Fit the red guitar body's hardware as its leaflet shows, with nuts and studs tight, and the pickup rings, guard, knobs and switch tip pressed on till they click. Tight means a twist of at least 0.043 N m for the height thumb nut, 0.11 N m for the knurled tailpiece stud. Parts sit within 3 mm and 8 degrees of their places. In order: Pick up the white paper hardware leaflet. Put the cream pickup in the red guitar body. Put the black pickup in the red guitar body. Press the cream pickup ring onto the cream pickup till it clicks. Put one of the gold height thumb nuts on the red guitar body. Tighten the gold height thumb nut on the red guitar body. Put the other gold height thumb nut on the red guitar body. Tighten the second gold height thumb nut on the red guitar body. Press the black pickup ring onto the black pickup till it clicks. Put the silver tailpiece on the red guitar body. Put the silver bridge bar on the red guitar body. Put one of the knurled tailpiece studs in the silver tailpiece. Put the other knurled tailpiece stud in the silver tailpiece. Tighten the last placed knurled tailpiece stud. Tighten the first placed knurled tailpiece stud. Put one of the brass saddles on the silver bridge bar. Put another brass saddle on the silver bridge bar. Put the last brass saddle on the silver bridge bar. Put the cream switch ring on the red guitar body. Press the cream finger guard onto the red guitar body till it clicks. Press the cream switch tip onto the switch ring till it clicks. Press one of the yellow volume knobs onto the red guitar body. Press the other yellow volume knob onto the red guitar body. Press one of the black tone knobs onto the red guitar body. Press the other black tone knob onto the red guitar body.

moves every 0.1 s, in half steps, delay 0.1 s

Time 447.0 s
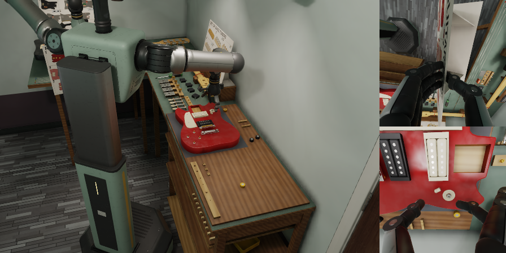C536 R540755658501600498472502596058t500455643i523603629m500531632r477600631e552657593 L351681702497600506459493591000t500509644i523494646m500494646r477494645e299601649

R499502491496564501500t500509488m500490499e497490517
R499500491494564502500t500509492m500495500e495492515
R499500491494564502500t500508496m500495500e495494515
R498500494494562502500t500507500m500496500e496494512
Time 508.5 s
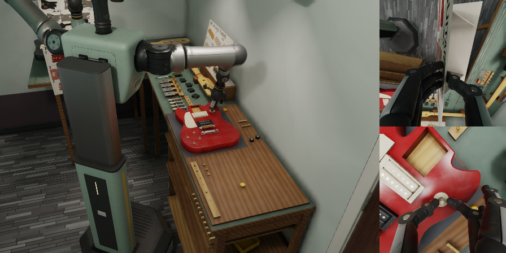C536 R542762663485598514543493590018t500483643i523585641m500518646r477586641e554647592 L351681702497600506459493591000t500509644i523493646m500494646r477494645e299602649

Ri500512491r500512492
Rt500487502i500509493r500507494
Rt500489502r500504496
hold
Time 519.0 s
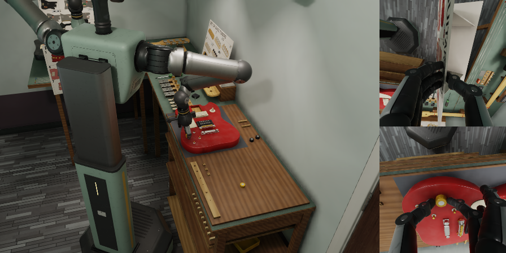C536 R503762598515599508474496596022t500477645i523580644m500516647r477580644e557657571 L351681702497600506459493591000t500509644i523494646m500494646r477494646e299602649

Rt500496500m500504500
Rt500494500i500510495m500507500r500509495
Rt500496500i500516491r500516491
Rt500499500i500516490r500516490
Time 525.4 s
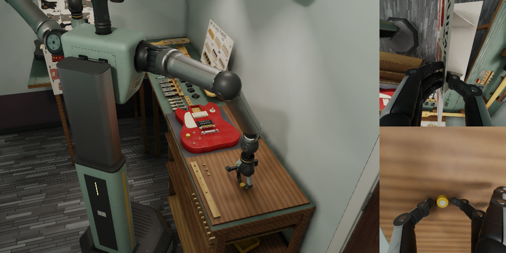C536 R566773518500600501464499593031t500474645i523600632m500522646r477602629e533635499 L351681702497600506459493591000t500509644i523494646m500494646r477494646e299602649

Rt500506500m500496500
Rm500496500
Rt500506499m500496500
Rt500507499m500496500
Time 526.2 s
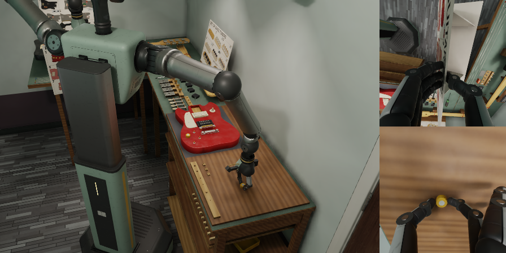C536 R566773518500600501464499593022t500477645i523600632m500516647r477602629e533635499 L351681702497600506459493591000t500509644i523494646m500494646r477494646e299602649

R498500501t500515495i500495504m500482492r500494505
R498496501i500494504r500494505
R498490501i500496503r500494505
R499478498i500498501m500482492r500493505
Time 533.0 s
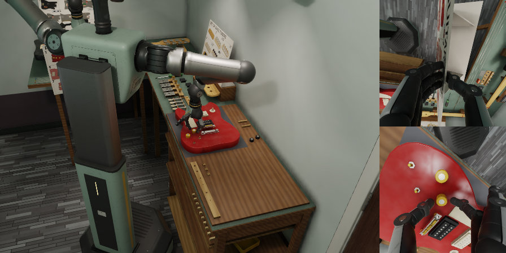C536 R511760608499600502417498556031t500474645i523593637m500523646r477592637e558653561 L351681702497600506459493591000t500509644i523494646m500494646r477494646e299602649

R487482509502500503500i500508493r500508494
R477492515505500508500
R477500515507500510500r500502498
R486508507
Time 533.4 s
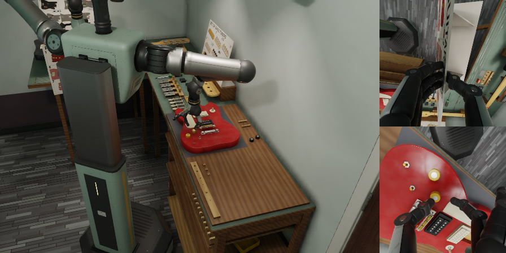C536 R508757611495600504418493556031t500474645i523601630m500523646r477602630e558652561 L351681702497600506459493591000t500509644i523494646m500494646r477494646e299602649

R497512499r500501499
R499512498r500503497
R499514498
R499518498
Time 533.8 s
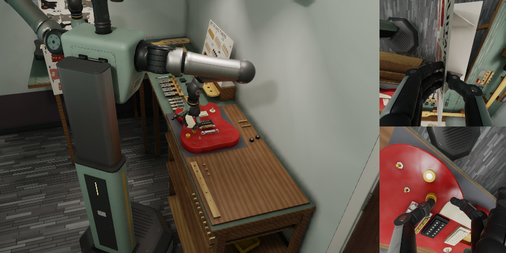C536 R507759611494600505418492556031t500475644i523602629m500523646r477601631e558653561 L350681702497600506459493591000t500509644i523494646m500494646r477494646e299602649

R499520498
hold
hold
R497502499t500497502m500502500
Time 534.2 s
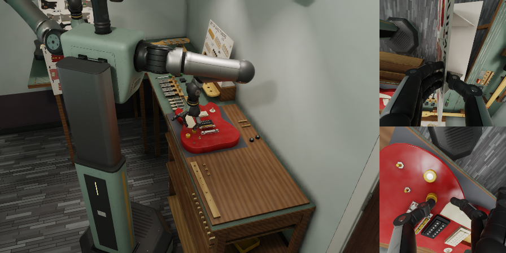C536 R507759611495600504417494556030t500476643i523602629m500523646r477601631e558653563 L350681702497600506459493591000t500509644i523494646m500494646r477494646e299601649

R497486499t500496502
R499472498t500497502
R508464495
R547476491500508500500t500501500
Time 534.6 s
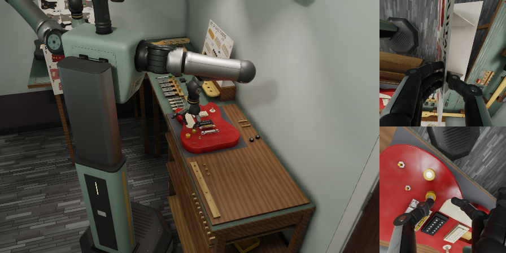C536 R507756612494600504418492556035t500473645i523602629m500525646r477601631e558652561 L351681703497600506459493591000t500509644i523494646m500494646r477494646e299602649

R591494489499516498500t500501499
R617506488499520498500
R621512488499520498500
R624514488499520498500
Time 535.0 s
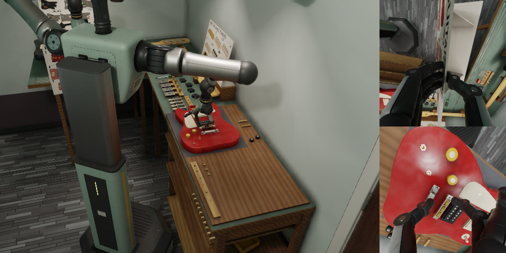C536 R527754610495600505425493565034t500473645i523602629m500525646r477601631e558648549 L350681702497600506459493591000t500509644i523494646m500494646r477494646e299602649

R619514489497520499500
R621512488496522498500
R619512489498522497500
R619512489498520497500
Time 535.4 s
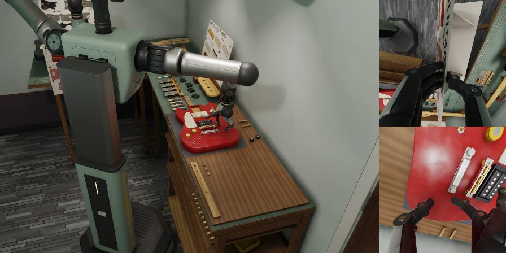C536 R553758608496600503436495576034t500473645i523602629m500525646r477601631e557646543 L351681702497600506459493591000t500509644i523494646m500494646r477494646e299602649

R621514488498522497500
R619514489499524498500
R612516489499524498500e508506538
R587522491498516497500
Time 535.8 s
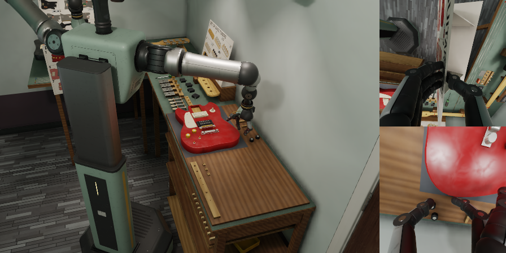C536 R580761605498600503450497586034t500473645i523602629m500525646r477601631e557647546 L351681702497600506459493591000t500509644i523494646m500494646r477494646e299602649

R560526497
R526520495499502498500
R508506497
hold
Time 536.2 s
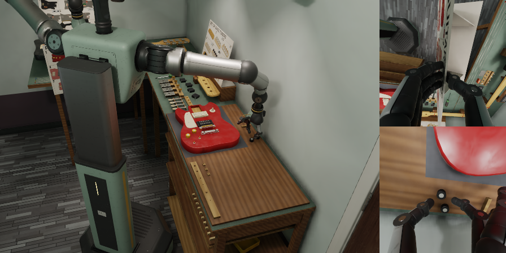C536 R591765604499600501454498589034t500473645i523602629m500525646r477601631e558649553 L351681702497600506459493591000t500509644i523494646m500494646r477494646e299602649

hold
hold
hold
R497498499
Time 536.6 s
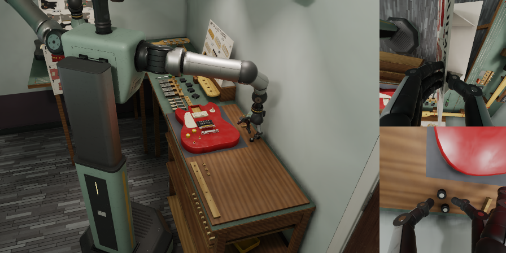C536 R591765604499600502454498589034t500473645i523602629m500525646r477601631e558649553 L351681702497600506459493591000t500509644i523494646m500494646r477494646e299602649

hold
R496498498
hold
hold
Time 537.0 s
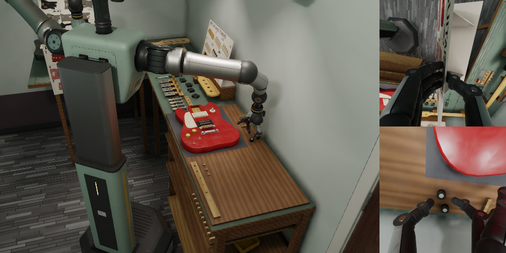C536 R591765604499600502454498589034t500473645i523602629m500525646r477601631e558649553 L351681702497600506459493591000t500509644i523494646m500494646r477494646e299602649

hold
R501510497
R502522499
R500528500
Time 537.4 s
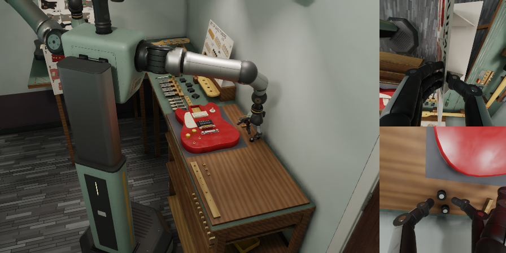C536 R591767604499600502454498589034t500473645i523602629m500525646r477601631e558649553 L351681702497600506459493591000t500509644i523494646m500494646r477494646e299602649

R499528498
R498524497
R498516497
hold
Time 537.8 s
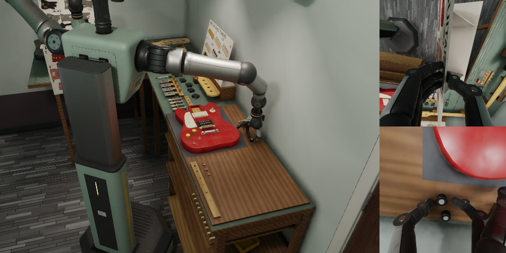C536 R591773604499600501454498589034t500473645i523602629m500525646r477601631e558652556 L351681702497600506459493591000t500509644i523494646m500494646r477494646e299602649

R499500498
hold
hold
Rt500503500m500497500r500502498
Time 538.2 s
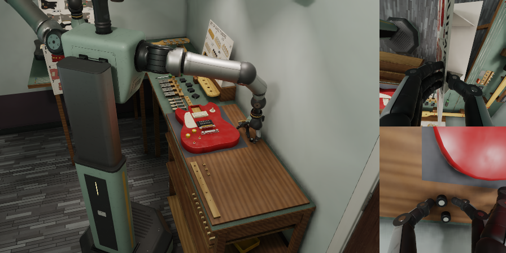C536 R591773604499600501454499589034t500474645i523602629m500525646r477601631e558652557 L351681702497600506459493591000t500509644i523494646m500494646r477494646e299602649

Rt500504500m500495500
hold
Rt500504500m500495500
Rt500505500m500495500
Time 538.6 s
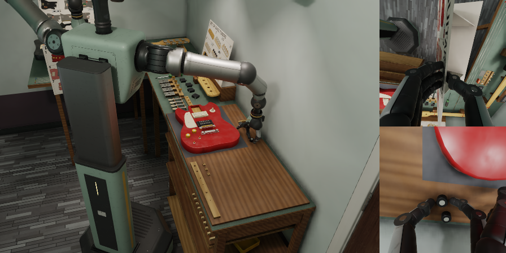C536 R591773604500600501454499589029t500475645i523602629m500521646r477600632e558652557 L351681702497600506459493591000t500509644i523494646m500494646r477494646e299602649

Rm500495500
Rt500505500m500495500
Rt500506500m500495500
Rm500498500
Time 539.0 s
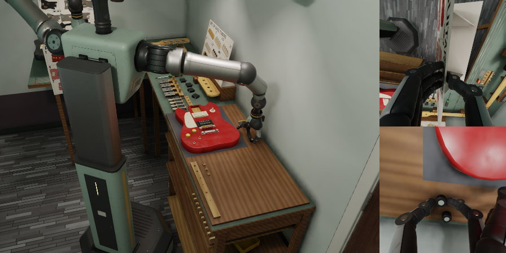C536 R592773604500600501454499589022t500476645i523602629m500516647r477600632e558652557 L351681702497600506459493591000t500509644i523494646m500494646r477494646e299602649

Rt500506498i500499501m500494497r500502498
Rt500511496i500496504m500487494r500499501
Rt500515494i500494505m500481491r500496503
R498498501i500494505m500483493r500494505
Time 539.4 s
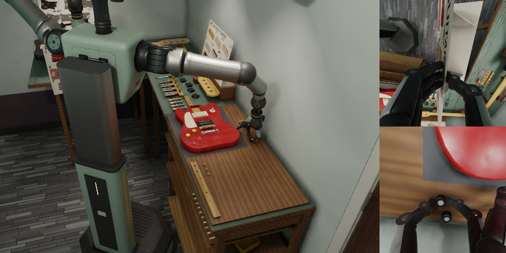C536 R591773604500600501454499589020t500477645i523601630m500514646r477599633e558652557 L351681702497600506459493591000t500509644i523494646m500494646r477494646e299602649

R498494501i500494505r500494505
R499484498i500493505m500482493r500493505
R498472497m500482492r500495503
R496448498i500494504m500481492
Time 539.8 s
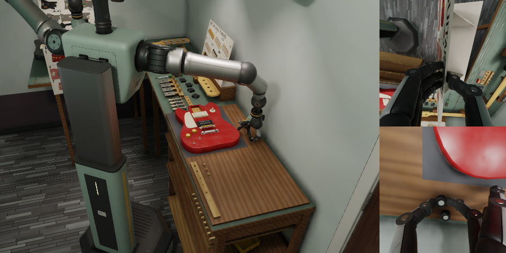C536 R591771604499600501454499589018t500478644i523592638m500514646r477589640e558652556 L351681702497600506459493591000t500509644i523494646m500494646r477494646e299602649

R489416498i500494504r500501499
R463414495500498500500
R424440490500496500500
R394470488500494500500
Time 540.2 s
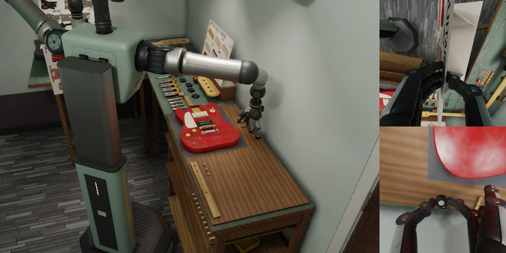C536 R588758604499600502454498589018t500478644i523586642m500514646r477584643e558646547 L351681702497600506459493591000t500509644i523494646m500494646r477494646e299602649

R383488486500492500500
R383496488500492500500
R383500488501494502500
R380500488501494502500
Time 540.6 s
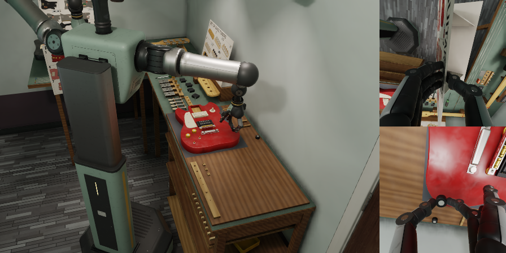C536 R564754602500600502449498586018t500478644i523585642m500514646r477584643e556644538 L351681702497600506459493591000t500509644i523494646m500494646r477494646e299602649

R383498486500492500500
R381498487500492500500
R384500487499492503500
R401508488499494503500
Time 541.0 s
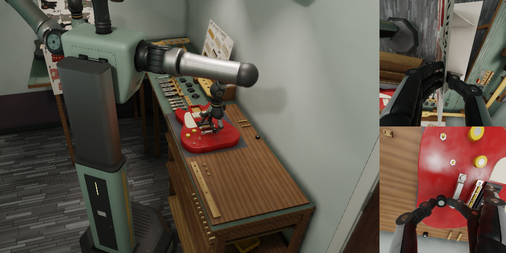C536 R538754599500600502445498584018t500478644i523585642m500514646r477584643e556644537 L351681702497600506459493591000t500509644i523494646m500494646r477494646e299601649

R425518492
R456518495
hold
R496502498
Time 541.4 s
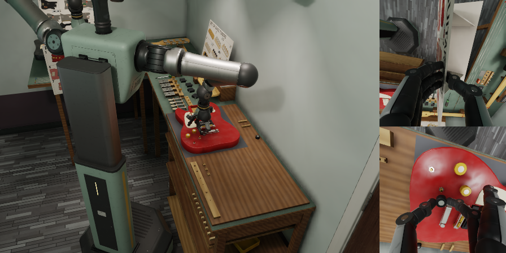C536 R521757598499600501443498582018t500478644i523585642m500514646r477584643e557647543 L351681702497600506459493591000t500509644i523494646m500494646r477494646e299601649

hold
hold
hold
R501498497
R502500496
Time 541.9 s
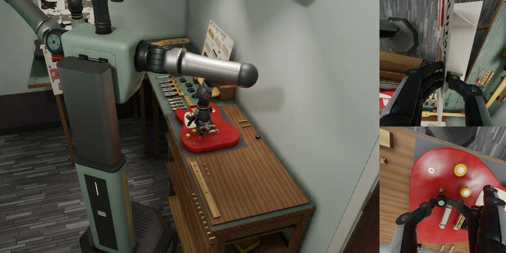C536 R521757598499600502443498582018t500478644i523585642m500514646r477584643e557647543 L351681702497600506459493591000t500509644i523494646m500494646r477494646e299602649

hold
hold
R499498498
hold
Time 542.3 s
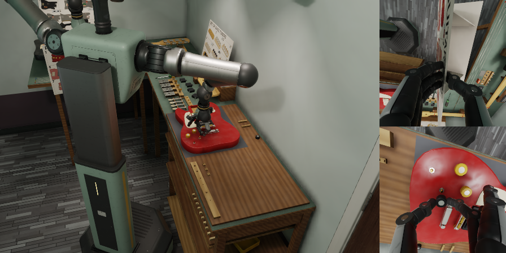C536 R521758597499600502443498582018t500478644i523585642m500514646r477584643e557647543 L351681702497600506459493591000t500509644i523494646m500494646r477494646e299602649

R500498500500494500500 L502498499
R497494499500474500500
R494490502502454499500
R492494503502434499500
